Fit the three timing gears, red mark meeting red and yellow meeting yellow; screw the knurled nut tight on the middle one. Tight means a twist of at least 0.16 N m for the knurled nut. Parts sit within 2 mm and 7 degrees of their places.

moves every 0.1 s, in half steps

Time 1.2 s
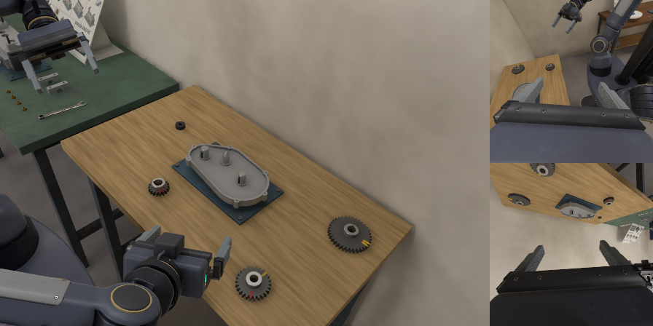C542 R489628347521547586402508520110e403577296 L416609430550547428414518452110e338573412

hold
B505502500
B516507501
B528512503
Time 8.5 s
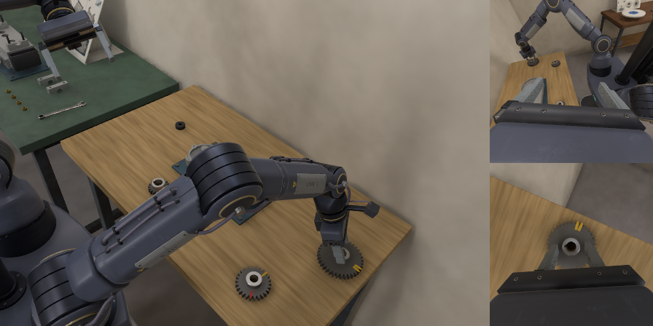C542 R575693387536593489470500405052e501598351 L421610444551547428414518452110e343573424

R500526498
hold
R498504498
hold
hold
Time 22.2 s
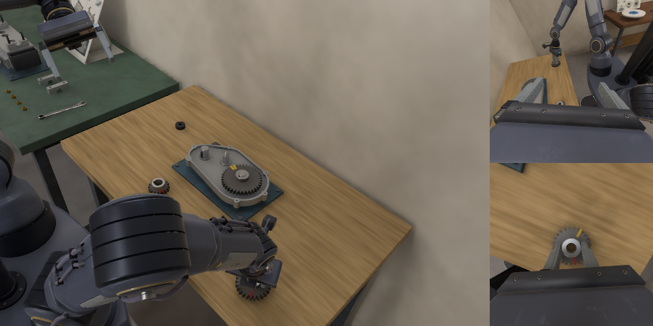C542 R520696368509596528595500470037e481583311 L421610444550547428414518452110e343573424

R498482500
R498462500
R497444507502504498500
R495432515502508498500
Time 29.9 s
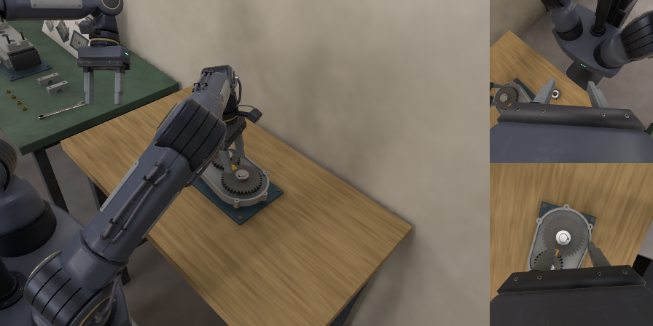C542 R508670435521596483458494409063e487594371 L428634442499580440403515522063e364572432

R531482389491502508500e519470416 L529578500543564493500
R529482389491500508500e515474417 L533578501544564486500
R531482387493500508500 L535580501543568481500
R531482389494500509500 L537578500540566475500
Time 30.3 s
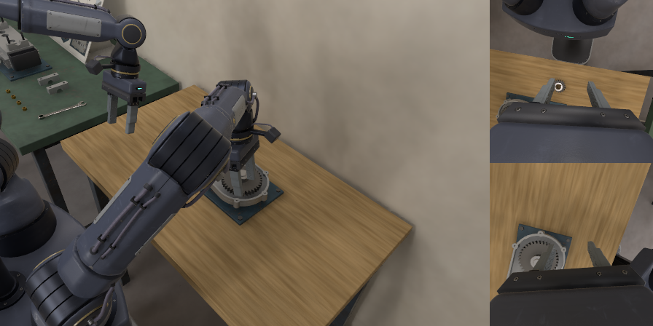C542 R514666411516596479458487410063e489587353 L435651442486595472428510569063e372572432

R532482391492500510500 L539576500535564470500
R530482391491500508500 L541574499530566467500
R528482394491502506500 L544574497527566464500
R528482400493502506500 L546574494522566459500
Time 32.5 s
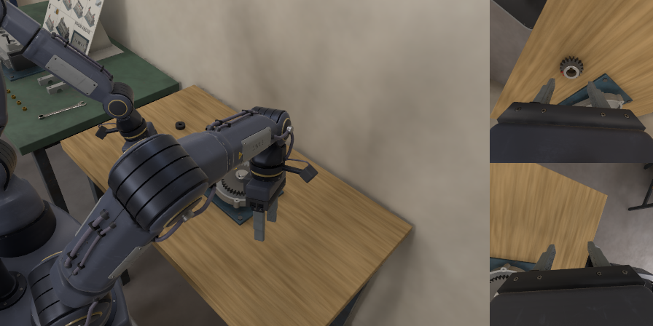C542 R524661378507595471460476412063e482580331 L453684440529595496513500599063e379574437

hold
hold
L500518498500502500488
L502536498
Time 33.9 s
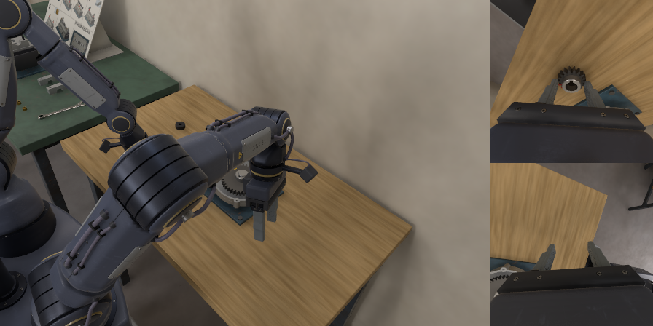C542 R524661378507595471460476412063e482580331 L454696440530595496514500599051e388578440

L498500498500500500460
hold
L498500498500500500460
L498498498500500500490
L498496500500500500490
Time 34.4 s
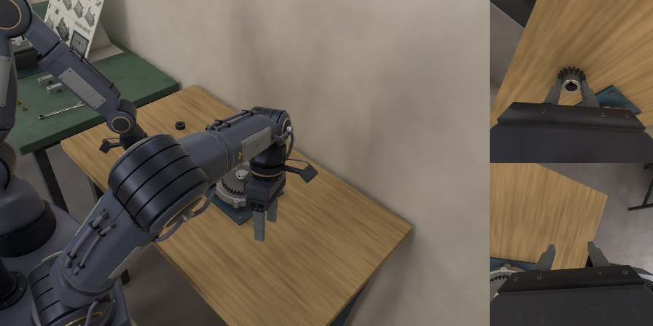C542 R524661378507595471460476412063e482580331 L454696440530595495514500599037e388578440

L498480500500500500490
L500462502500498500500
L507444505500494500500
L512436510500490498500
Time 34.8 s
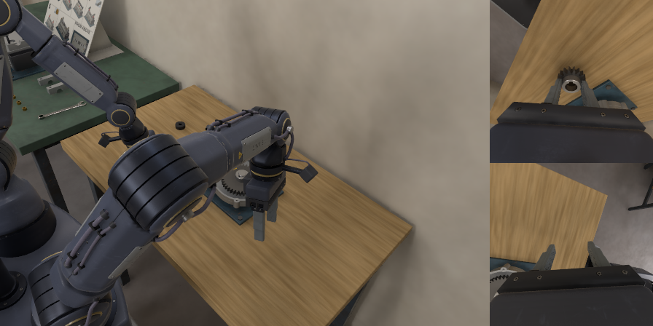C542 R524661378507595471460476412063e482580331 L454691440529595496513500599037e384576439

R498498498 L515444511500488498500
L515460511500488500500
L509478506
hold
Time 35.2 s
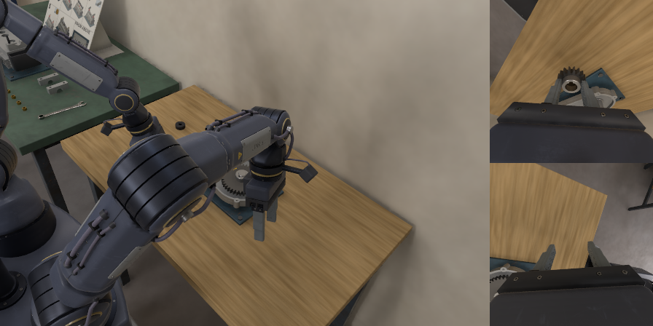C542 R524661377507595471460476412063e482580331 L457681443530595498505501600037e380574436

L498498500
hold
hold
hold
L510486510500490500500
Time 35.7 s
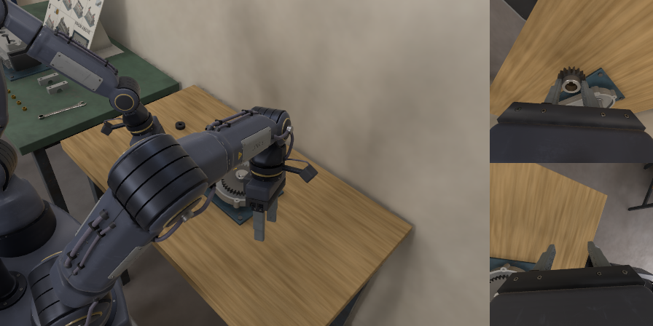C542 R524661377507595471460476412063e482580331 L457681443530595498504501600037e380574436

L525472521500478500500
L542460534502468500500
L554456544502458498500
L569456555500448498500
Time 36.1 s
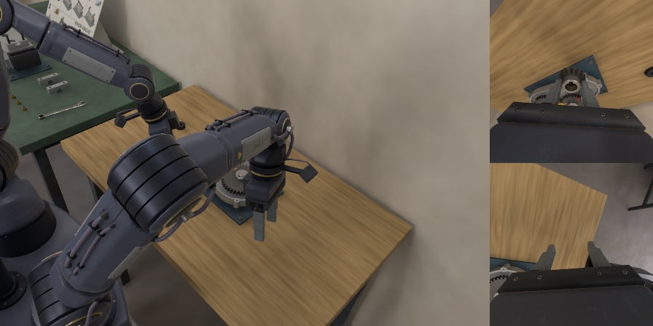C542 R524661377507595471460476412063e482580331 L468673451530595506478500597037e384574434

L577462561500442500500e573512478
L574474560502444500500
L562484550502452498500
L540498534502468498500
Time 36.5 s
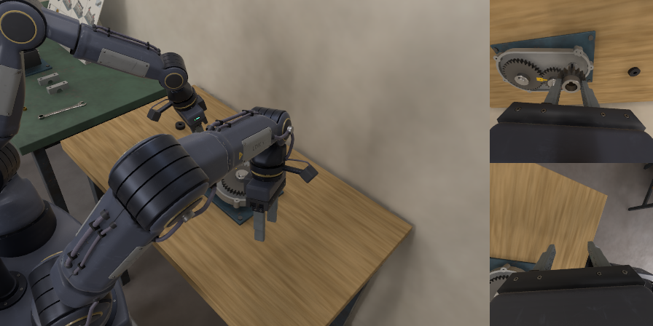C542 R524661377507595471460476412063e482580331 L483669463525595517443500582037e400578430

L520508518502482498500
L508510507500492500500
L500508502
L498506500
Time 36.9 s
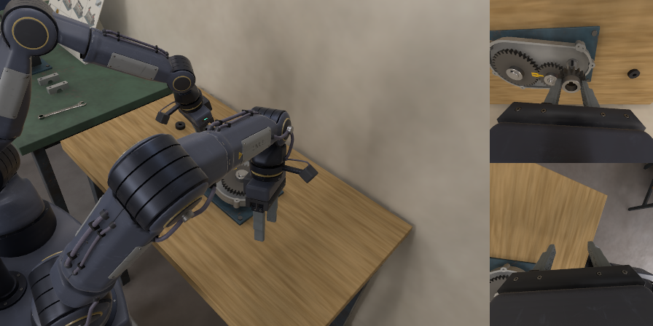C542 R524661377507595471460476412063e482580331 L485671465524595518439500579037e404580430

L496504499
hold
hold
hold
L498510500
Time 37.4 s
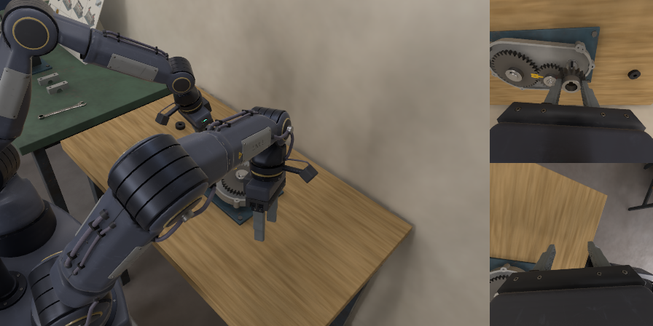C542 R524661377507595471460476412063e482580331 L484672464524595518439500579037e404580430

L496522501500498500500
L496524499
L496520499
L496514501
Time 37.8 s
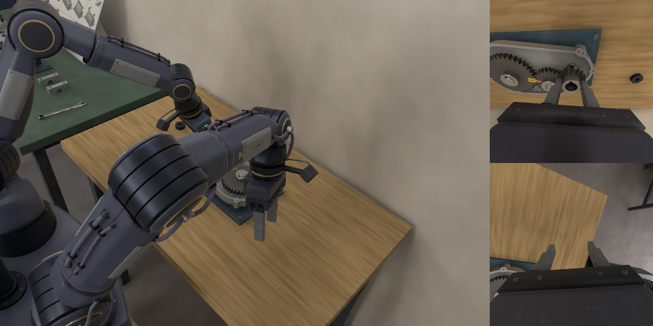C542 R524661377507595471460476412063e482580331 L484676464523596518438500579037e406581430

L496514499
L498514498
L496514499
L496514499
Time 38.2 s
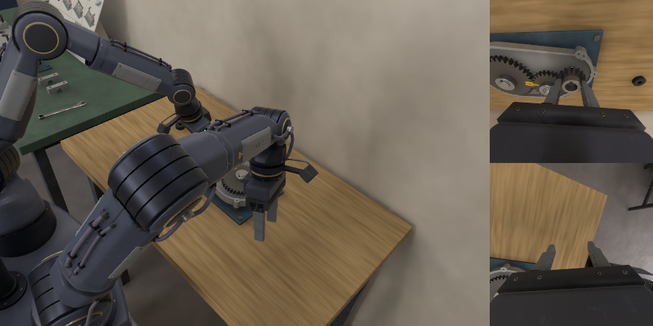C542 R524661377507595471460476412063e482580331 L484680465523595519438500579037e408582431

L496514499
L495516497
L495516497
L495510497
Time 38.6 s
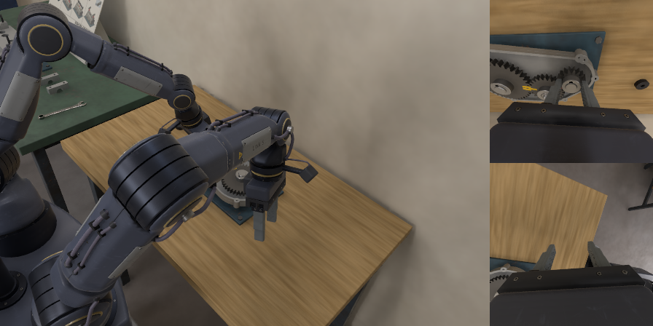C542 R524661377507595471460476412063e482580331 L484684465524595519438500579037e410583431

L495504497500500500500
hold
hold
L496504499498500500527
hold
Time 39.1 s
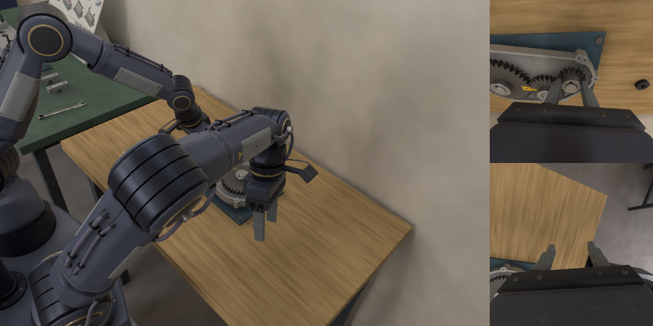C542 R524661377507595471460476412063e482580331 L484684465524595519438500579037e409583431

hold
L495504497500500502500
hold
hold
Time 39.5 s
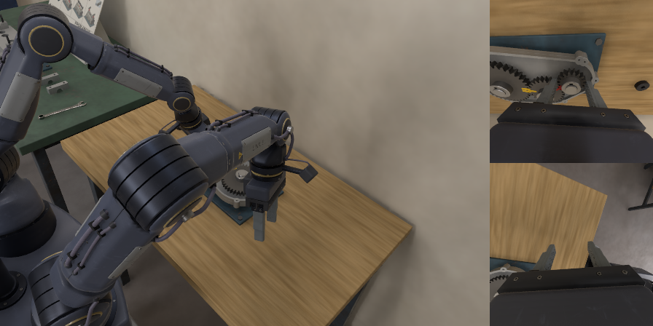C542 R524661377507595471460476412063e482580331 L484685464523595519438500579062e410583431

L498498500
hold
L498496500
L498478500500498500500
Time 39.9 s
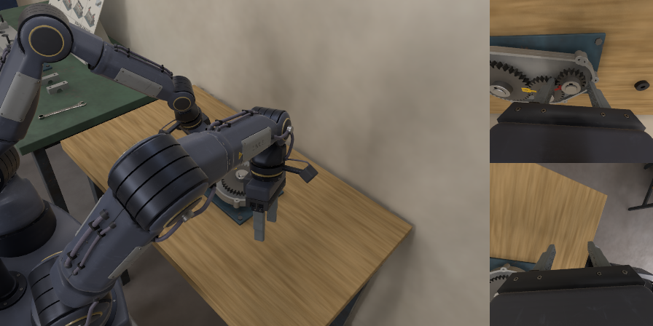C542 R524661377507595471460476412063e482580331 L484684465523595519438500578064e410583431

L495460505498494500500
L485452524497476503500
L473458547495456505500
L465476559493442506500
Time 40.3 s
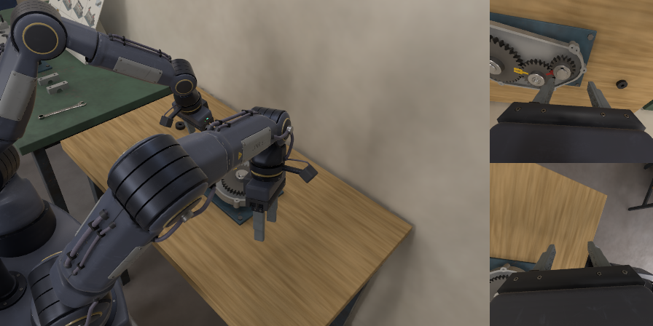C542 R524661377507595471460476412063e482580331 L481675471516596521422500562064e408582430

L461494566489432506500
L460506570489430504500
L462512570489430504500
L461514568488428503500
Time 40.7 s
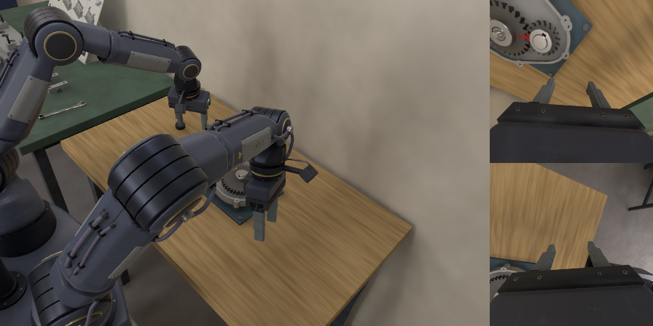C542 R524661377507595471460476412063e482580331 L474676485504598518402500521064e412586434

L463518565488430501500
L461520568487428499500
L463520567487430497500
L463520567489430496500
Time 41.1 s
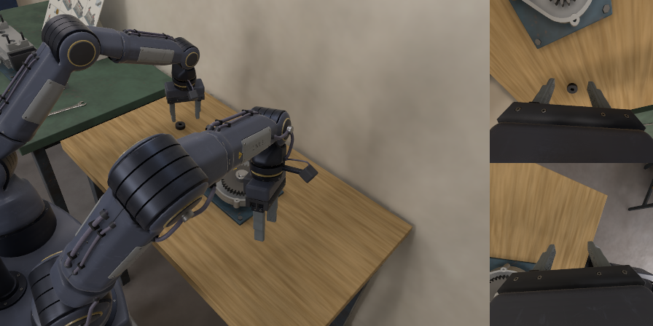C542 R524661377507595471460476412063e482580331 L466681501497600507407500463064e416593442

L465520567491430496500
L470518560492438493500
L474518551492448493500
L482518532495466495500
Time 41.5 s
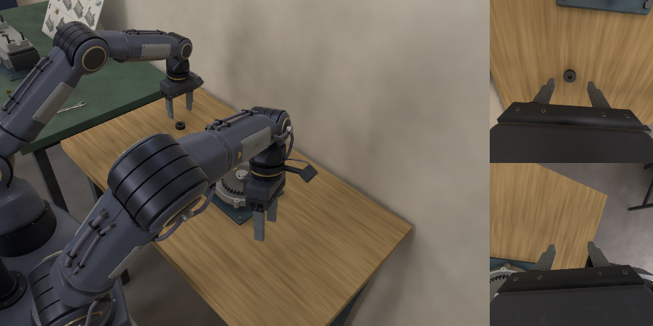C542 R524661378507595471460476412063e482580330 L460685513499600500431499428064e417601451

L490518519499480496500
L495516507500490498500
L498512500
L500508498
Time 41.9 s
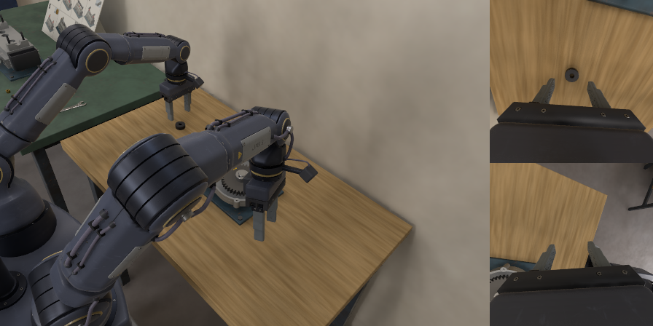C542 R524661378507595471460476412063e482580330 L459689514500600499436499423064e417603454

hold
L498500498
hold
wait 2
L499516496502500500488
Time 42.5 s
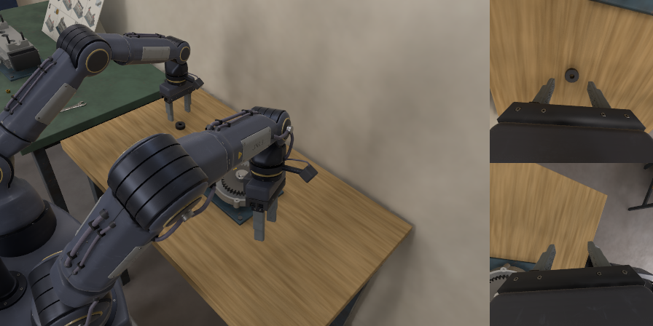C542 R524661378507595471460476412063e482580331 L459689514500600499436500423064e417603454

L501532496
L501540496
L500536498
L498528498
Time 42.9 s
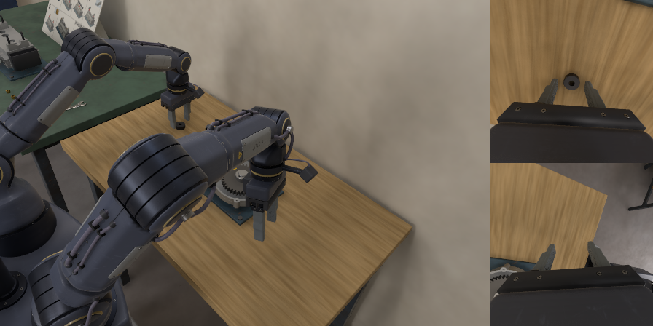C542 R524661378507595471460476412063e482580331 L460697514500600500436500423052e419606454

L498522498
L498512498
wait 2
L498498498500500500460
L498498498500500500460
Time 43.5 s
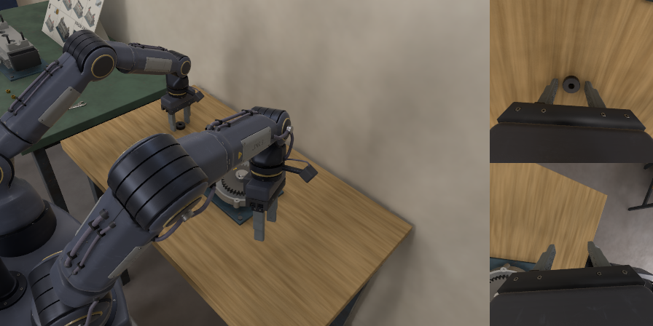C542 R524661377507595471460476412063e482580331 L459700514500600500436500423052e419607455

L498498498500500500460
hold
L500500500500500500460
hold
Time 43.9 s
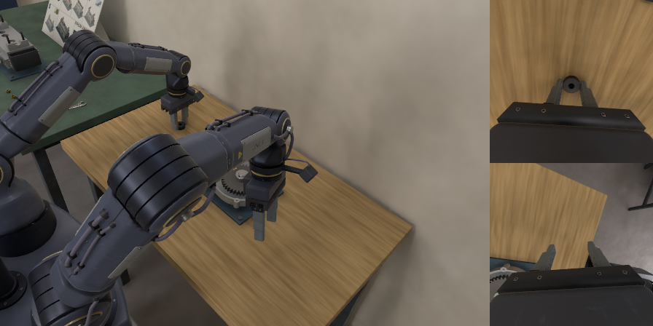C542 R524661377507595471460476412063e482580331 L460700514500600500436500423033e419607455

L498496498
L498482498
L500462498
L504446491502496500500
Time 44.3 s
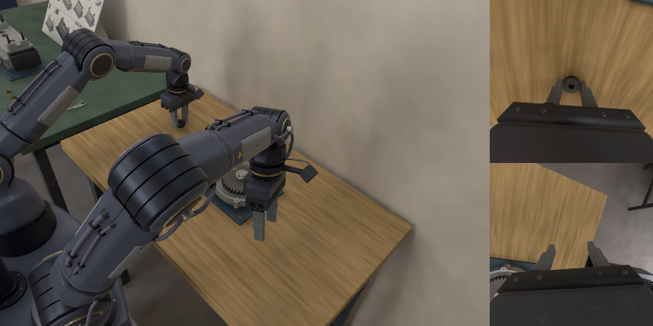C542 R524661378507595471460476412063e482580331 L460696514500600500436500423033e419606454

L509438486502492500500
L510444481500492500500
L509460484500492500500
L506478491
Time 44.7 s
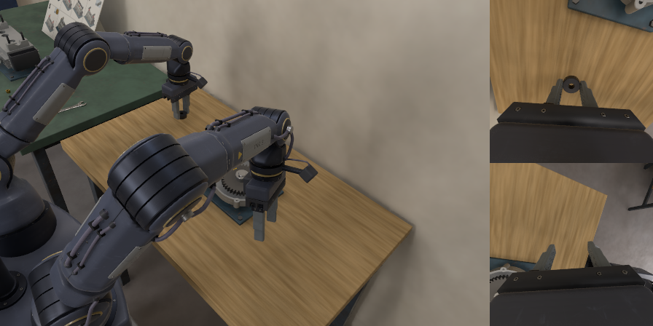C542 R524661377507595471460476412063e482580331 L462685510500600501440501420033e418601450

L501492496
hold
hold
L509492484500492500500
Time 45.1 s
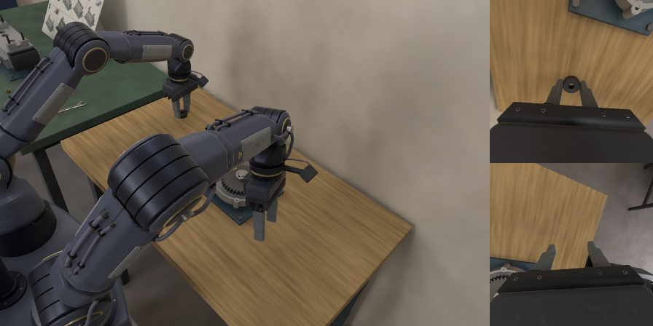C542 R524661378507595471460476412063e482580331 L462685510500600501441501419033e418600450

L522484467500482500500
L536476449500474500500
L546470437500466500500
L550468430500462500500
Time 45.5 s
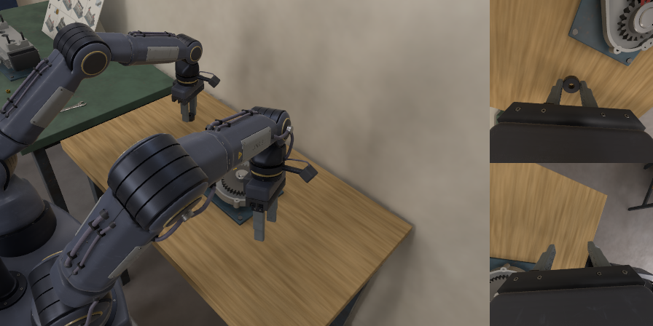C542 R524661377507595471460476412063e482580331 L471680498500600501460501408033e421598443

L554468427500462500500
L550474430500462500500
L552478428498462500500
L550482430500462500500
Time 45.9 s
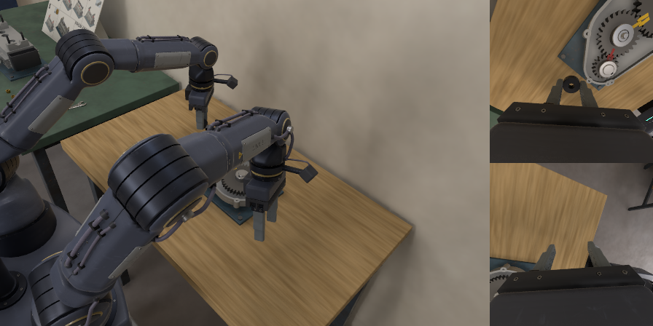C542 R524661377507595471460476412063e482580331 L482674483499600500487500401033e425597433

L552486428500460500500
L552490428500460500500
L550492430500462498500
L549494432500464498500
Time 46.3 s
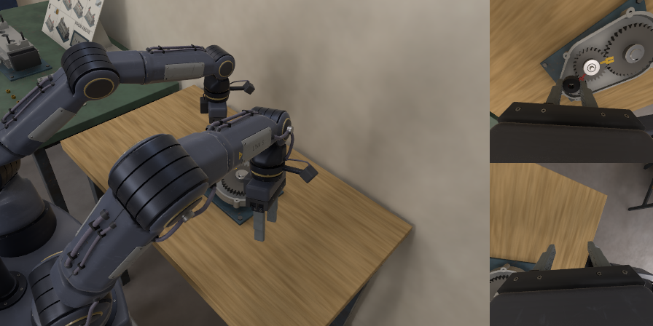C542 R524661377507595471460476412063e482580331 L494673468500600500516500401033e431599424

L542496438500468500500
L529502455500476500500
L517510474500484498500
L506512489e512514489
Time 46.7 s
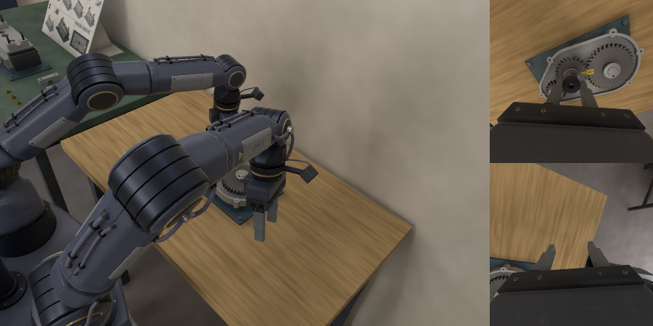C542 R524661377507595471460476412063e482580331 L500674460500600500532500405033e434602418

L499510496500498500500e509512494
L498506500
L496504501
L496502501
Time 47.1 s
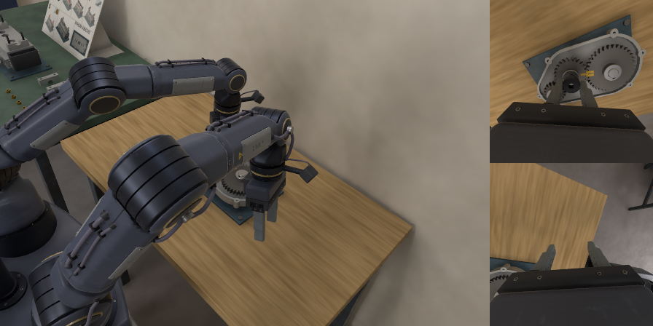C542 R524661377507595471460476412063e482580330 L500676459500600500532500405033e435603417

hold
hold
L498504500
L498508502
L498508502
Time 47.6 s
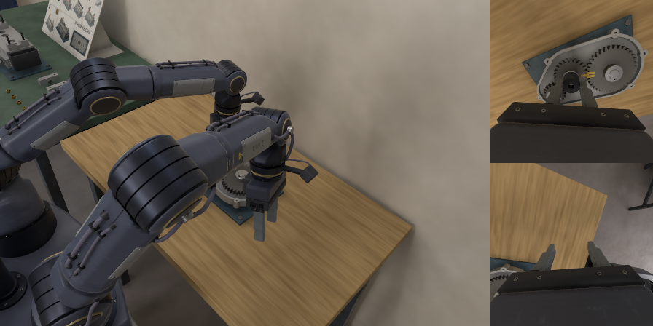C542 R524661377507595471460476412063e482580330 L500677460500600500532500405033e435603417

L497506503
hold
hold
hold
L498500498500500498500
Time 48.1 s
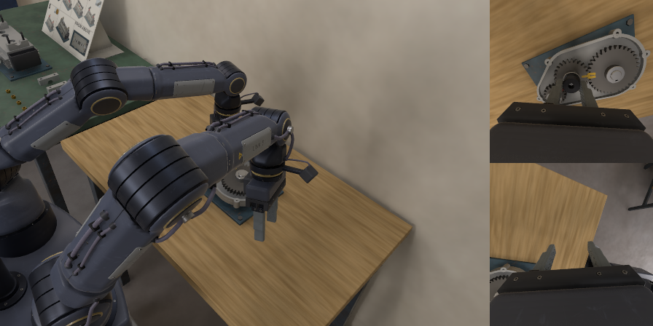C542 R524661377507595471460476412063e482580330 L500678460500600500532500405033e436604417

L498504498
L498504500
L498504500
L496506501
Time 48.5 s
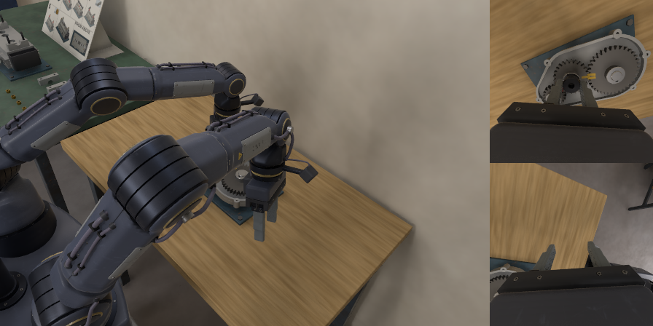C542 R524661377507595471460476412063e482580330 L500679460500600500532500405033e436604417

L496508501498508500500
L496508501498546500500
L496508501500588500500
L496508501500610500500
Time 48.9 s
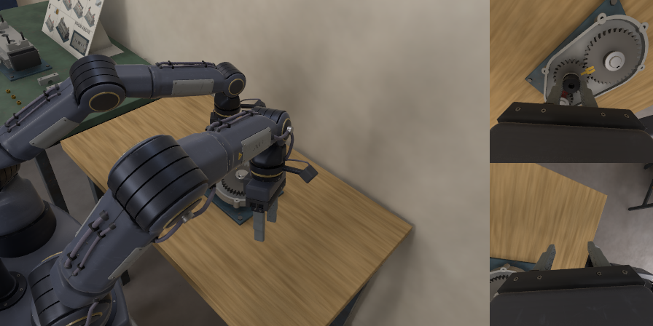C542 R524661377507595471460476412063e482580331 L500679460500600500489500401033e435603419

L496508501500616500500
L496508501498618500500
L496508501498616500500
L496508501500618500500
